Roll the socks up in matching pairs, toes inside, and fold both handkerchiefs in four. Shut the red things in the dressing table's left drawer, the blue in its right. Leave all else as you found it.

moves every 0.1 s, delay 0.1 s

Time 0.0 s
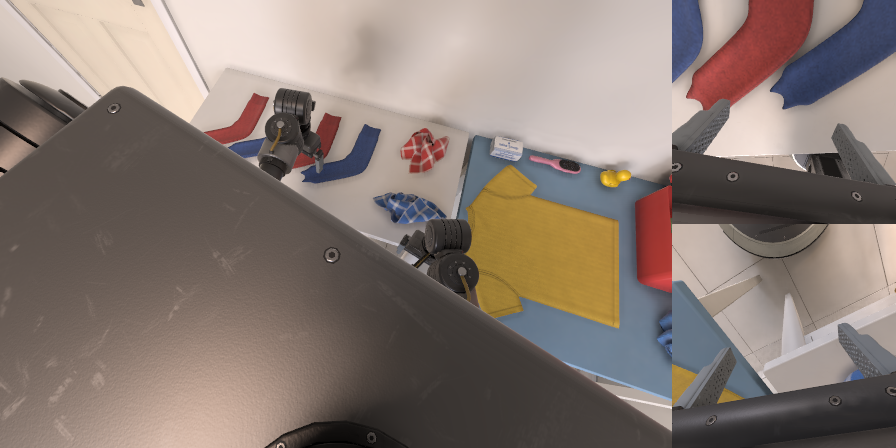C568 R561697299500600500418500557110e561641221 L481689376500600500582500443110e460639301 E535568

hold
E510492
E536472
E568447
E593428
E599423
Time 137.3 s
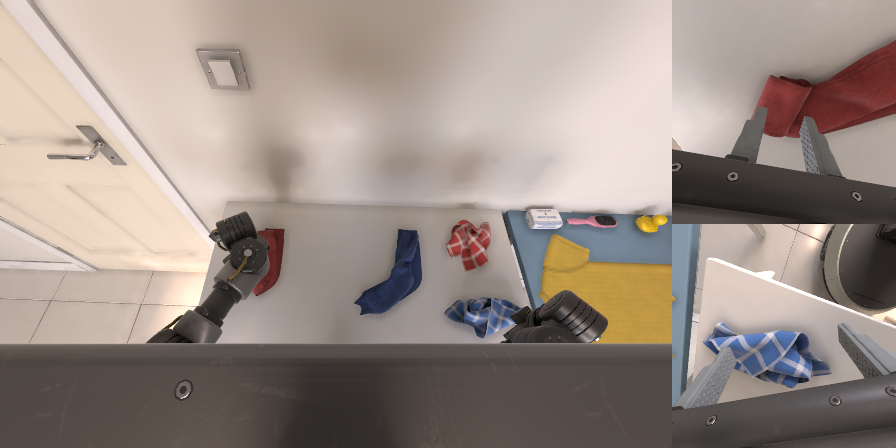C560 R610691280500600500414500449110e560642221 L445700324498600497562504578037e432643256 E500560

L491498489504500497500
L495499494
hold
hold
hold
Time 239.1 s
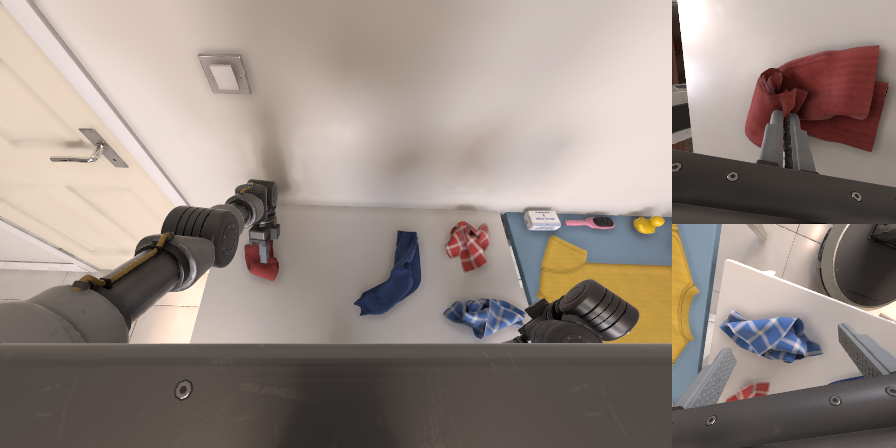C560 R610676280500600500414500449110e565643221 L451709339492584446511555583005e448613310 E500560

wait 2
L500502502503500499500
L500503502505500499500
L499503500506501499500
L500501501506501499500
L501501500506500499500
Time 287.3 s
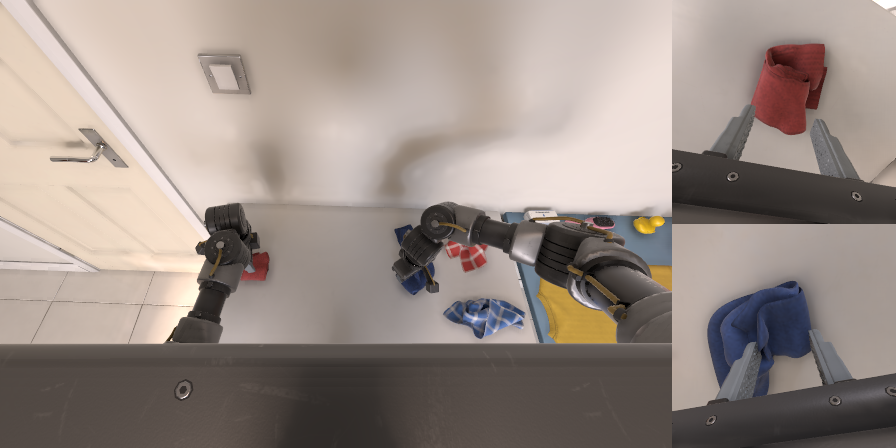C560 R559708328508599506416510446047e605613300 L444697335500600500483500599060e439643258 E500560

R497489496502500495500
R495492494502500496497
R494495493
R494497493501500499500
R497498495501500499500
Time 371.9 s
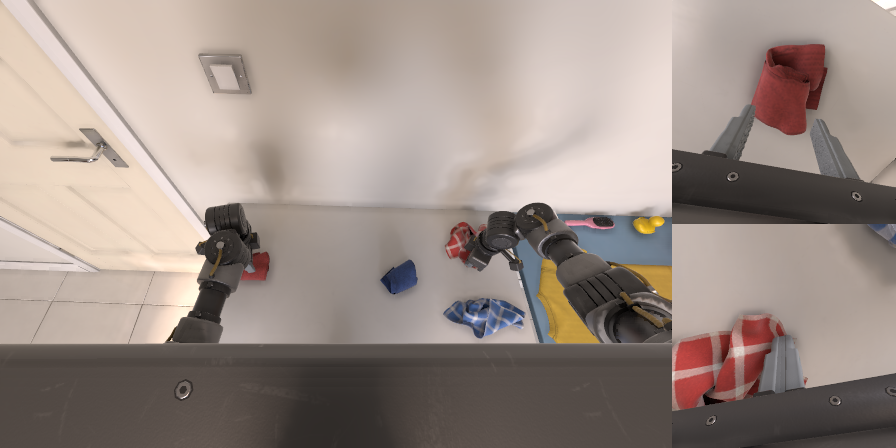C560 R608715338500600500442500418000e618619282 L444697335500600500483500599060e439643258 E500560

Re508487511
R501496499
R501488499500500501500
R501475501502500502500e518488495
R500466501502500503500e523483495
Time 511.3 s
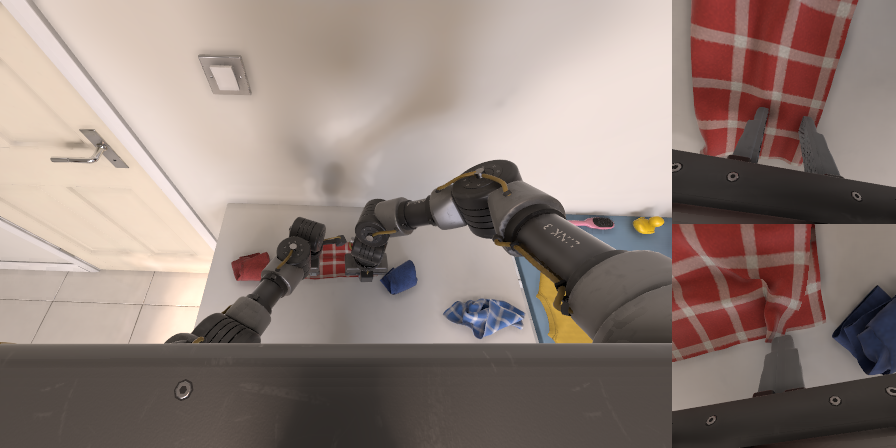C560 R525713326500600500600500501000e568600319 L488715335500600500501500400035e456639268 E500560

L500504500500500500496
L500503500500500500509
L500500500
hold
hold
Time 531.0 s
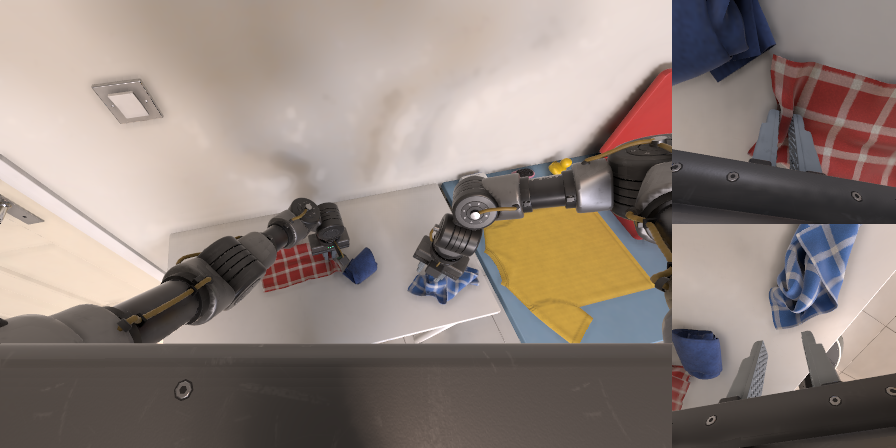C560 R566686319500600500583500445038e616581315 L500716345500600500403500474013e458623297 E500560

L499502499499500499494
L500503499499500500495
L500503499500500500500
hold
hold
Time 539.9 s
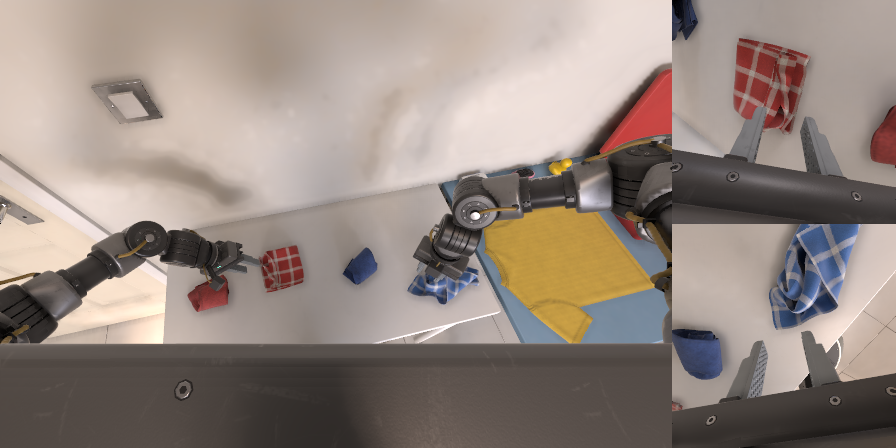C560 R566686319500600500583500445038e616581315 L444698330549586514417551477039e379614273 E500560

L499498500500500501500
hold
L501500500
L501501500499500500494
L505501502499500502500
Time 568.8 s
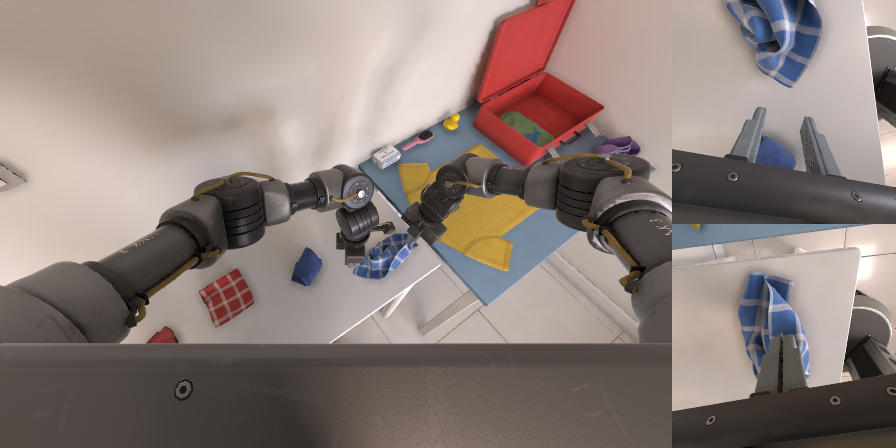C560 R558698349486599497565507425002e602592317 L516692333500600500498500400038e463602315 E500560

R486500505 L498500500500499500500 B500500488
R487500504500497500500 L497500500 B500500489
R488500504 L497500500500499500500 B500500491
R490500504500498500500 L496500500 B500500493
R492500503500498500500 L496500500500499500500 B500500495
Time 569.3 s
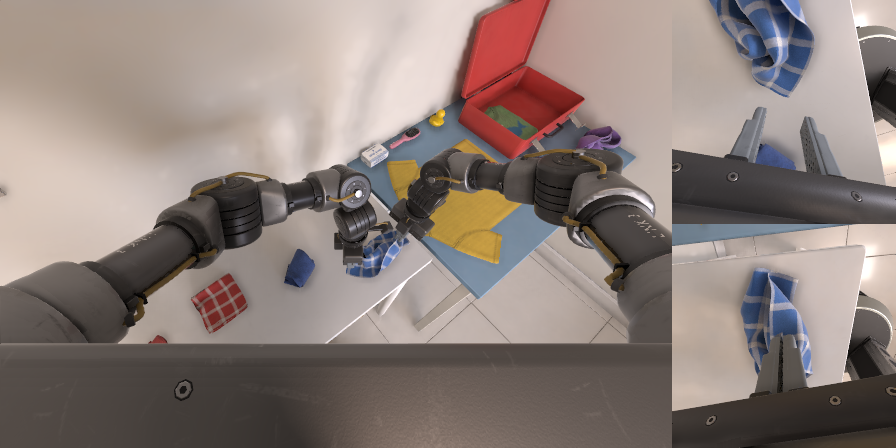C560 R551698352486599497569507428002e595592319 L515692333500600500500500400038e461602315 E500560

R493499502 L496500501
R494499502500499500500 L496500501500499500500
R496500502 L496499500
R497500501
R497500500500499500500 L499500500
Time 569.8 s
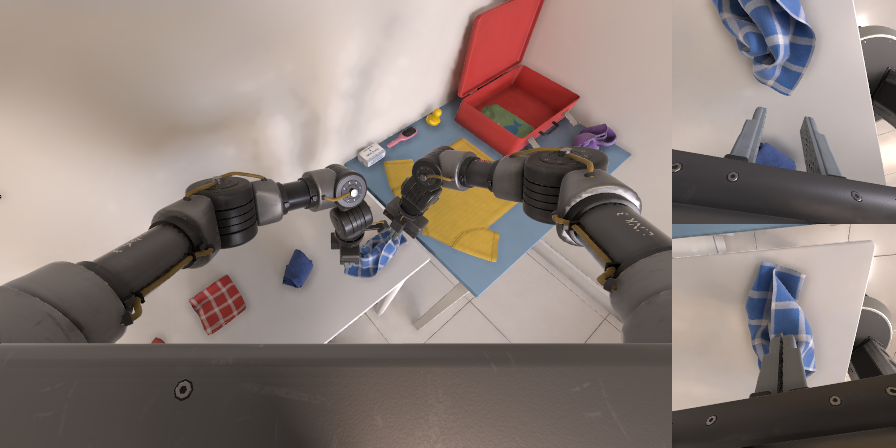C560 R548698353486599496571507430002e592592320 L513692333500600500501500400038e459603316 E500560

hold
hold
hold
L500503500
L501508501
L502513501
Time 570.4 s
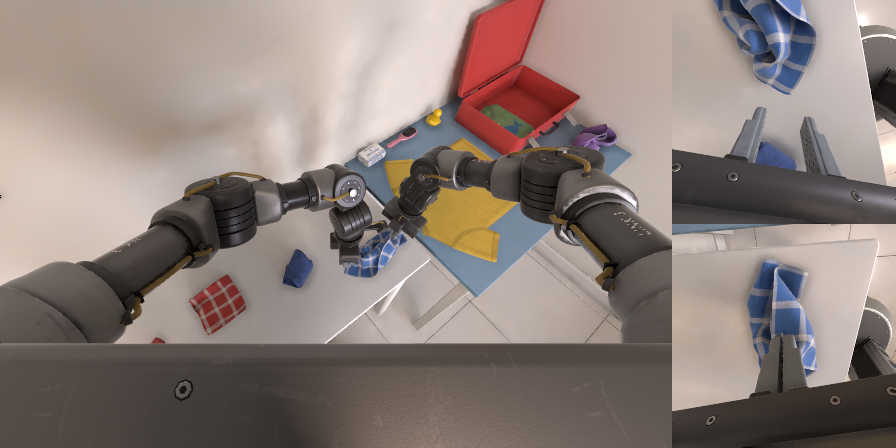C560 R548698353486599496572507431002e591592321 L513693334500600500501500400038e459603315 E500560

L503516501500499500500
L502517501
L502517501
L502514501
L501510501500499499500
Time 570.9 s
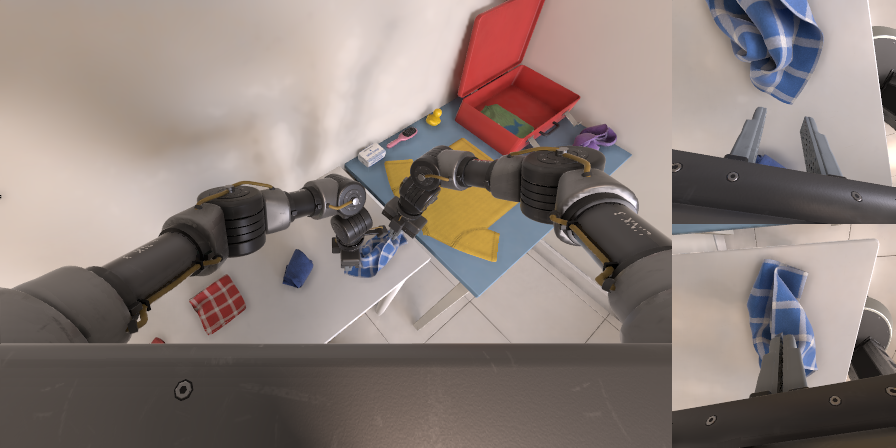C560 R548698353486599496572507431002e591592321 L514701334500600500502500400038e464605312 E500560

hold
L500501500
L500500500501500500500
hold
hold
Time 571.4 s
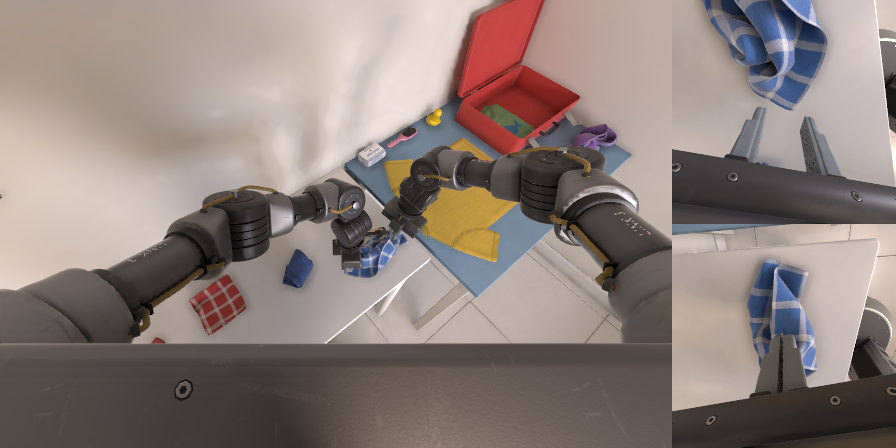C560 R548698353486599496572507431002e591592321 L514703334500600500503500400038e464606311 E500560

L501501500500503500500
L503502500500505500500
Le503504496
Le498510492
Le496514490
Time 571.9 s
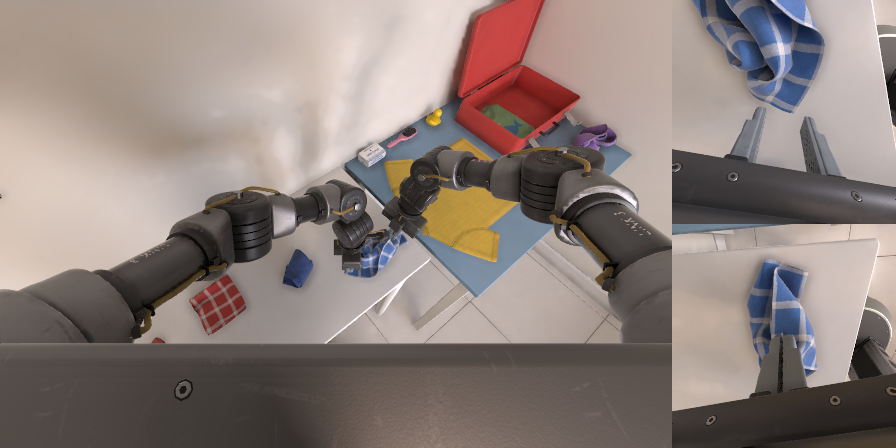C560 R548698353486599496572507431002e591592321 L515704335500600500498500400038e465608310 E500560

Le496515489
Le496515489
Le496515488
Le496515487
Le497515486
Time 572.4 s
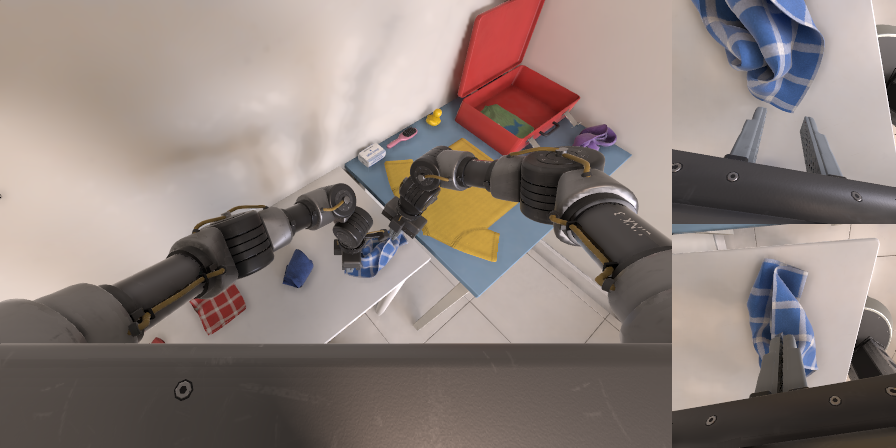C560 R548698353486599496572507431002e591592320 L515704334500600500498500400038e463615303 E500560

Le498515485
Le498516483
L500501500500502500500e500513485
L502504499500506500500e503505493
L504507499500510500500e505498501
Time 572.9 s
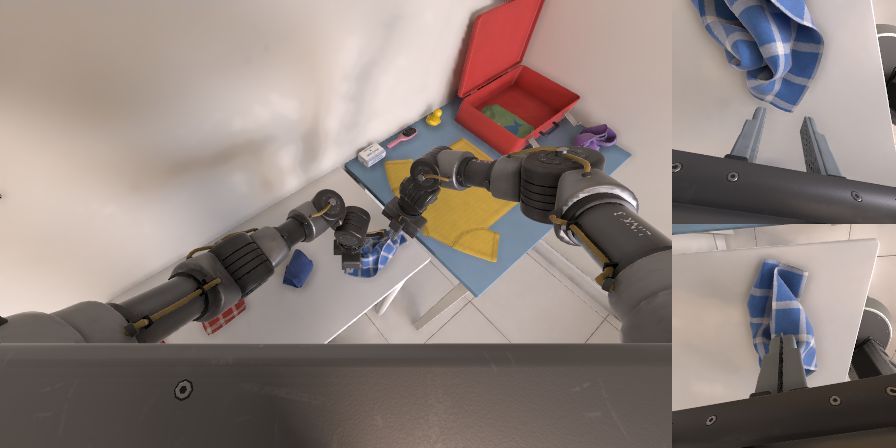C560 R548698353486599496572507431002e591592321 L515704334500600499496499400038e463621297 E500560

L504510500501513500500
L503511500501512500500
L502513499500510500500
L502513500500507500500
L501512500500504500500
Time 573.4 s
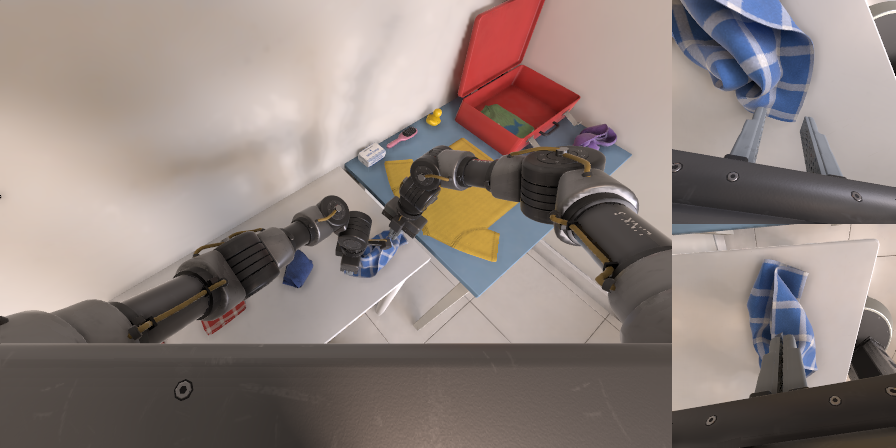C560 R548698353486599496572507431002e591592321 L517711334500600500475500403038e466619298 E500560

L500509500500502500500
hold
L500501500
hold
hold
hold
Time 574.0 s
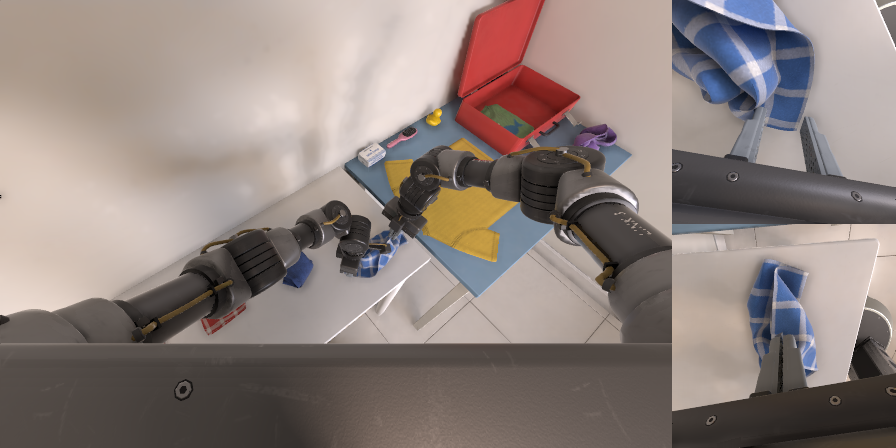C560 R548698353486599496572507431002e591592321 L517713334500600500474500404038e468618298 E500560

L500502500
L499503500
L500504500
L500504499
L500503499
L500502500
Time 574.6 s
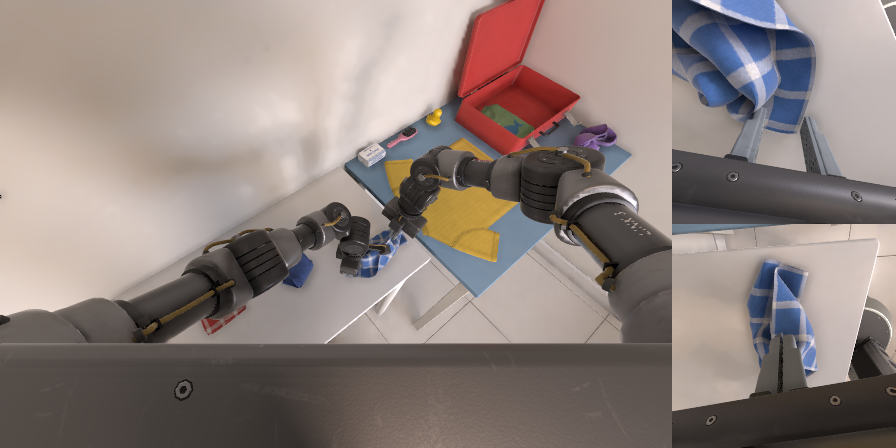C560 R548698353486599496572507431002e591592321 L517715334500600500474500404038e469618298 E500560

L500501500
hold
hold
L500500500
hold
L500500500
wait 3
Le503496503
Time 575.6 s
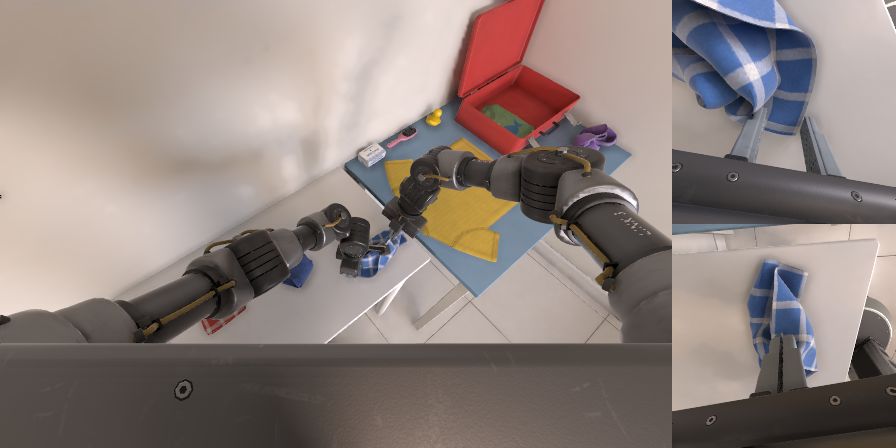C560 R548698353486599496572507431002e591592321 L517716334500600500474500404038e470618298 E500560

hold
hold
hold
hold
L500499500
R500499500e503502501 Le496505502
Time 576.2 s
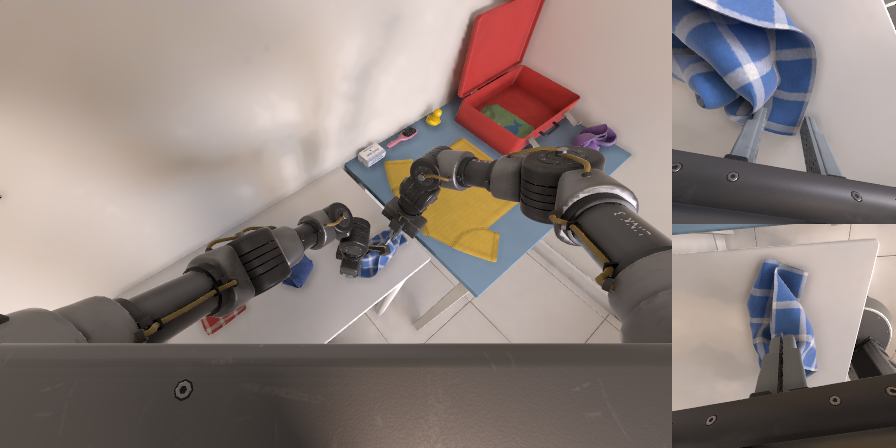C560 R548698353486599496572507431002e591592321 L517716334500600500474500404038e470617299 E500560

Re506504502 Le492512503
R500499500e508506503 Le489518503
Re508506503 Le490519503
Re508508503 Le492519503
R500500500e507507502 Le494517503
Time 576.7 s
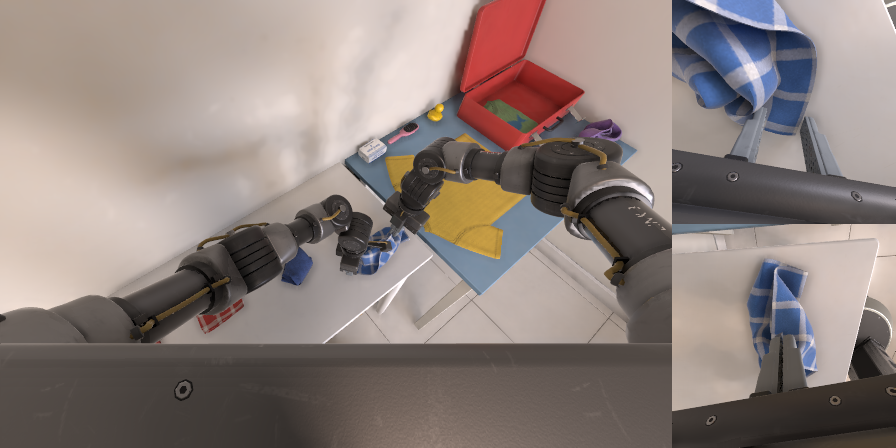C560 R548689353486599496572507431002e595587322 L517707334500600500474500404038e466617300 E500560

Re505506502 Le496514502
Re504505501 L500501500e498510501
R500500500 L500501500e500505501
hold
L500500500500500500497
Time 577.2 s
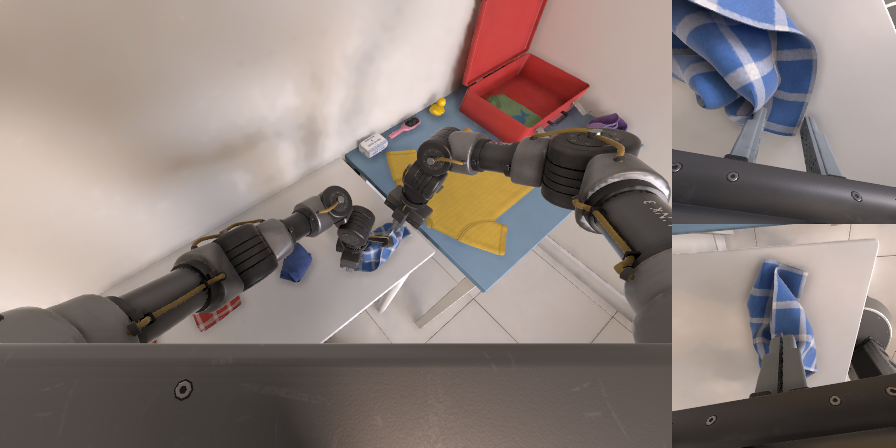C560 R548685353486599496572507431002e597585322 L517703334500600500474500404038e464618301 E500560

L500500499
L500500499500500500496
hold
L500500500500500500503
hold
hold
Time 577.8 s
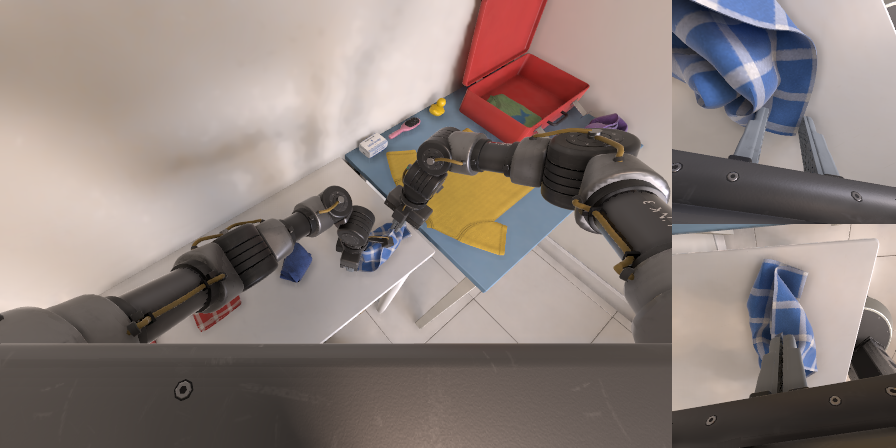C560 R548685353486599496572507431002e597585322 L517703334500600500474500404037e464618301 E500560

hold
L500500501
L500500502
L500500502
hold
hold
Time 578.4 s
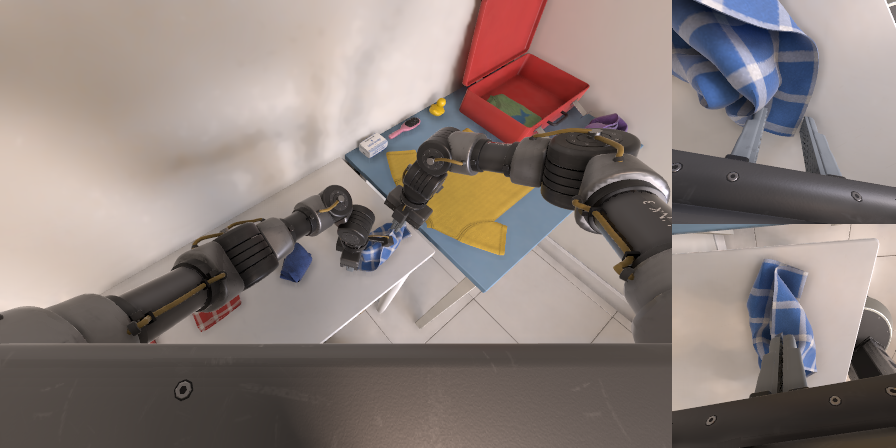C560 R548685353486599496572507431002e597585322 L517703335500600500474500404037e464617301 E500560

hold
L500501500
L500502500
L500503500
L500503499
L500503499500500500495
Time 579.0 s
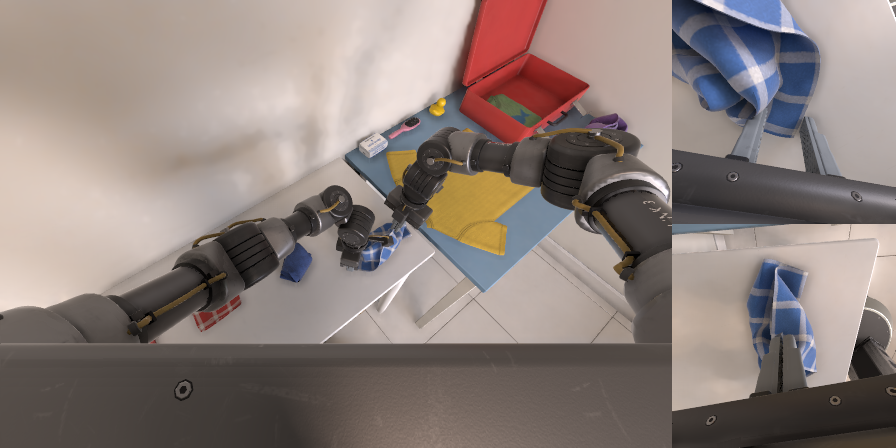C560 R548685353486599496572507431002e597585322 L517704335500600500474500404037e465617301 E500560

hold
hold
L499503499500500500497
hold
hold
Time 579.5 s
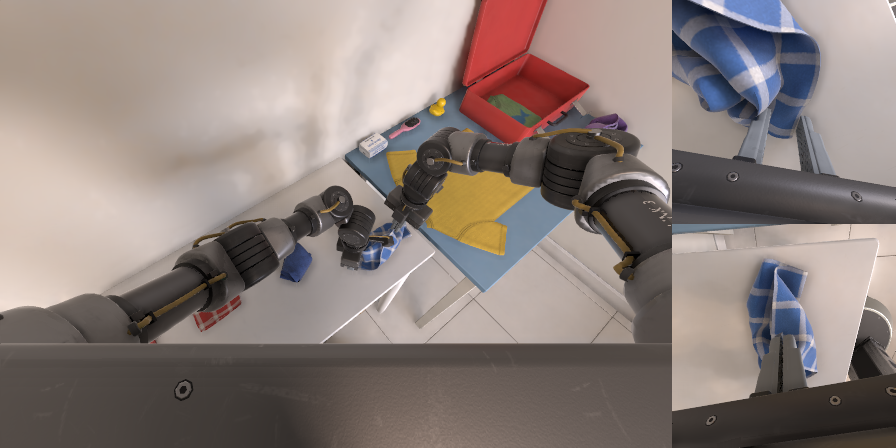C560 R548685353486599496572507431002e597585322 L517704335500600500473500404029e465617301 E500560

L499503500499500500497
hold
L499502499500500500497
L499502499500500500490
L499503499500500500496
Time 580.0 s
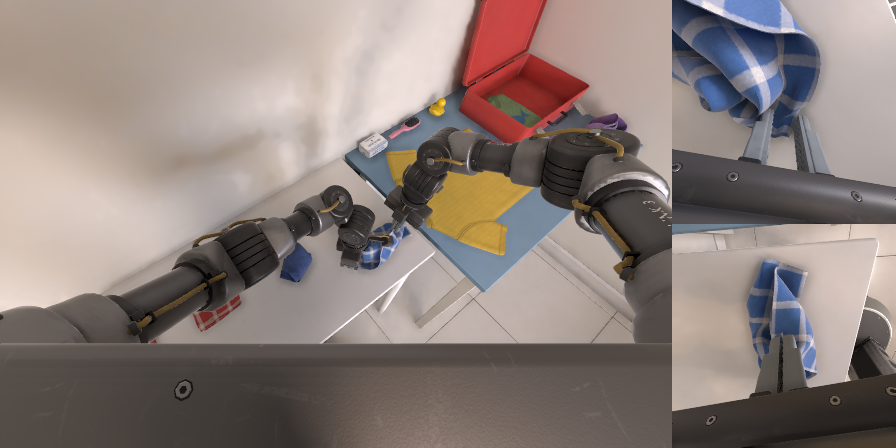C560 R548685353486599496572507431002e597585322 L517704335500600500473500404017e464617301 E500560

hold
L499503499500500501497
hold
hold
hold
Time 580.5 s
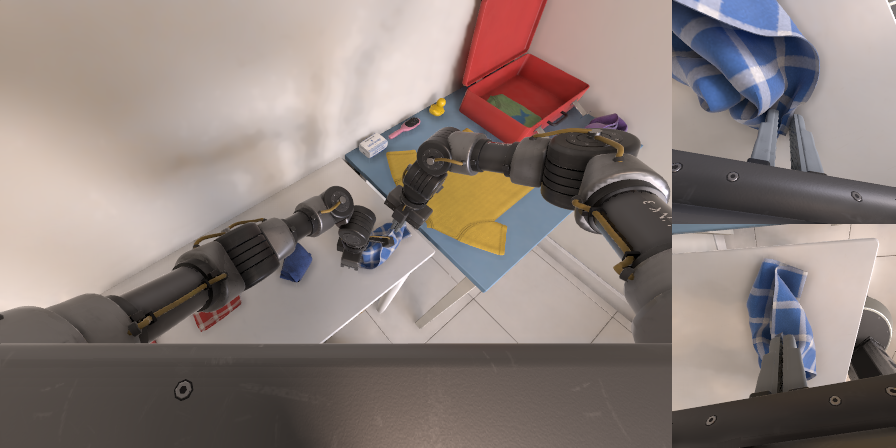C560 R548685353486599496572507431002e597585322 L517704335499600500473500404014e465617301 E500560

L499502500499499500493
L499503500499499500493
L499503500500500500495
hold
hold
